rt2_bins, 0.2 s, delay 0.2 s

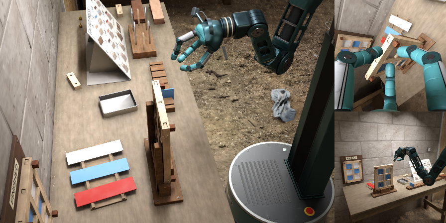R 541 190 1191, 74 5 -67, -67 -5 -74, 30, tips 0 -24 153, 20 11 152, -20 12 153. Base. Camera 662 1165 1926, -6 -72 -70, -100 9 -2

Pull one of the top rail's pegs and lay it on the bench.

0 128 129 114 128 128 128 202 128 128 128 128 128 128 128 128 128 128 128 128
